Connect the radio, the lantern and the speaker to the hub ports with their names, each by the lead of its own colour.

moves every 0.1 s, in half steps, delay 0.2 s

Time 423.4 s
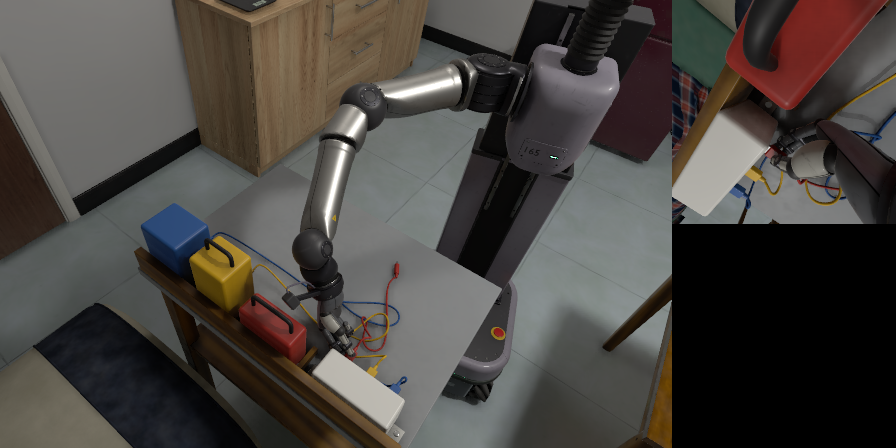C547 R520684345561534428478594526003t514539603i521555607m506555607r492534556e522616436

hold
hold
hold
R500498500
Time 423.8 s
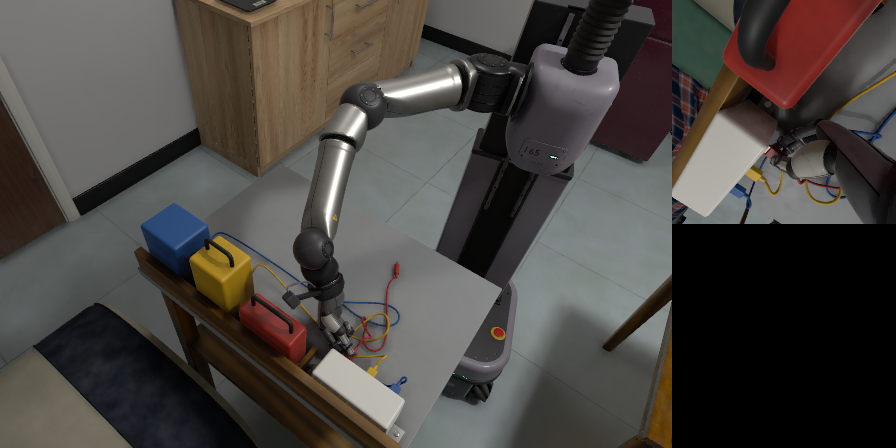C547 R520684345560534428479594526003t514539603i521555607m506555607r492534556e522616436

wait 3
R500498500
hold
hold
R500498500
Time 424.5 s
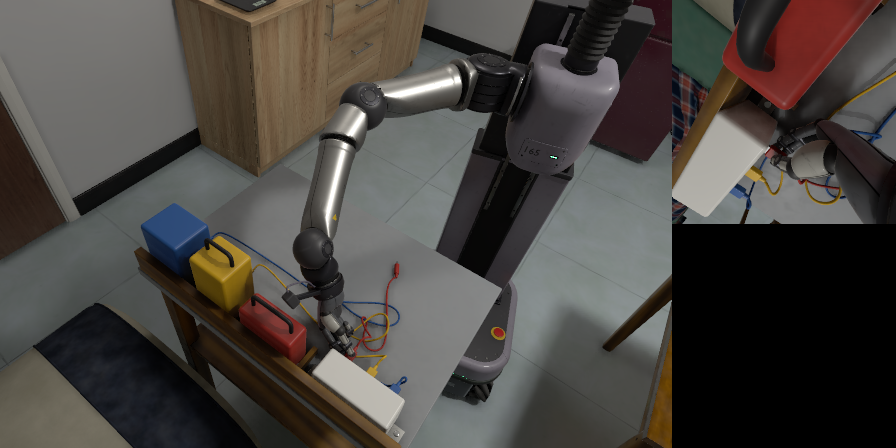C547 R520684345560534428479594526003t513539603i521555607m506555607r492534556e522616436

R498498500498500500500
hold
R498498498498500498500
hold
